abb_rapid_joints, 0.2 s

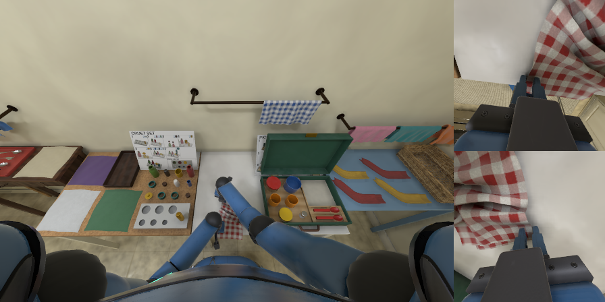R joints -31 23 48 -1 -70 -133, 507 22 16, 0 0 -100, 27 96 0, 16. L joints -35 -11 90 -1 -78 33, 329 60 14, 0 0 -100, -4 -100 0, 16. Torso joints 821. Base. Head 0 50. Camera 152 0 962, 62 0 -78, 0 -100 0
T_ROB_R: MoveAbsJ [-30.6,23.2,48.1,-0.8,-69.9,-133.5], vmax, fine, tool0;
T_ROB_R: g_MoveTo 15.7;
T_ROB_L: MoveAbsJ [-34.9,-10.9,89.5,-0.7,-77.5,32.9], vmax, fine, tool0;
T_ROB_L: g_MoveTo 15.8;
Set_torso [820.7];
Set_base [0.0,0.0,0.0];
Set_head [0.1,50.1];

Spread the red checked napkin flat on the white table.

T_ROB_R: MoveAbsJ [-30.6,23.0,48.4,-0.6,-69.6,-133.5], vmax, fine, tool0;
T_ROB_R: g_MoveTo 9.7;
T_ROB_L: MoveAbsJ [-35.0,-10.8,89.4,-0.9,-77.8,33.0], vmax, fine, tool0;
T_ROB_L: g_MoveTo 9.8;
Set_base [0.0,0.1,0.0];
Set_head [0.0,50.1];
